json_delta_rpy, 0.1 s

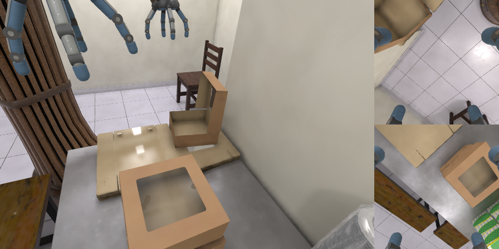R 743 -305 535, 12 7 -99, 75 -66 4, 195, tips 0 -110 179, 109 0 179, 0 109 179, -109 0 179. L 621 309 479, 13 -7 -99, -74 -67 -5, 177, tips 0 98 179, 98 0 179, 0 -98 179, -98 0 179. Camera 1106 -590 661, -29 76 -59, 92 40 6

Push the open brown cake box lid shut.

{"left": {"position": {"x": 19.9, "y": -3.9, "z": -7.3}, "rotation": {"roll": -0.8, "pitch": -0.2, "yaw": 3.0}, "grip": 0.90, "thumb": {"thumb_x": 0.0, "thumb_y": 1.6, "thumb_z": 0.0}}}
